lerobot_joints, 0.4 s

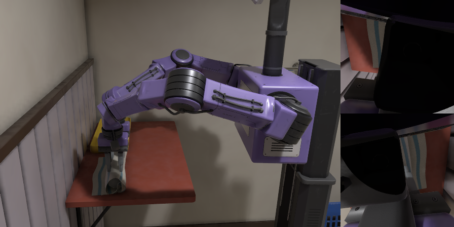R joints 108 8 56 67 -33 -79 -25, 577 -17 849, -1 9 -100, 100 9 0, 29. L joints 113 16 51 78 -35 -73 -19, 568 74 846, 1 -9 -100, -100 -9 0, 30. Torso joints 667. Base. Camera 351 1021 1356, 3 -95 -31, -100 -3 1
{"right_j1.pos": 107.6, "right_j2.pos": 7.5, "right_j3.pos": 56.4, "right_j4.pos": 67.0, "right_j5.pos": -33.4, "right_j6.pos": -79.1, "right_j7.pos": -25.5, "right_grip.pos": 31, "left_j1.pos": 113.0, "left_j2.pos": 16.0, "left_j3.pos": 50.7, "left_j4.pos": 78.2, "left_j5.pos": -35.0, "left_j6.pos": -72.9, "left_j7.pos": -18.6, "left_grip.pos": 32, "t1.pos": 666.5, "forward.pos": 0.0, "left.pos": 0.0, "turn_left.pos": 0.0}

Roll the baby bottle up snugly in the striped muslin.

{"right_j1.pos": 102.9, "right_j2.pos": 2.0, "right_j3.pos": 57.0, "right_j4.pos": 52.3, "right_j5.pos": -31.7, "right_j6.pos": -82.7, "right_j7.pos": -30.6, "right_grip.pos": 31, "left_j1.pos": 108.7, "left_j2.pos": 12.9, "left_j3.pos": 52.6, "left_j4.pos": 66.7, "left_j5.pos": -34.3, "left_j6.pos": -76.2, "left_j7.pos": -22.7, "left_grip.pos": 31, "t1.pos": 666.3, "forward.pos": 0.0, "left.pos": 0.0, "turn_left.pos": 0.0}
